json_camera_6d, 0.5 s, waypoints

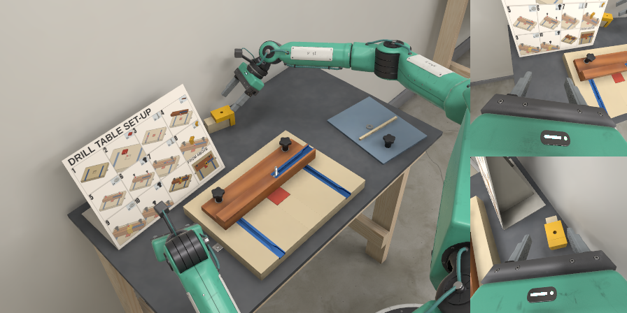R -17 -187 1687, -65 69 32, -36 -64 67, 76. L -149 188 1216, -25 -2 97, 92 -31 23, 70. Base. Camera 2013, -7 -69 -72
{"right": {"position": [-0.017, -0.187, 1.687], "rotation": [-0.673, -0.320, -0.667, -0.361, -0.645, 0.674], "gripper": 0.076}, "left": {"position": [-0.149, 0.188, 1.216], "rotation": [-0.293, -0.952, -0.091, 0.923, -0.307, 0.234], "gripper": 0.070}, "base": [0.000, 0.000, 0.000]}

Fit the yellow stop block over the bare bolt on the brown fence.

{"right": {"position": [-0.023, -0.197, 1.698], "rotation": [-0.636, -0.288, -0.716, -0.436, -0.632, 0.641], "gripper": 0.076}, "left": {"position": [-0.149, 0.188, 1.216], "rotation": [-0.293, -0.952, -0.092, 0.923, -0.307, 0.233], "gripper": 0.070}, "base": [0.000, 0.000, 0.000]}
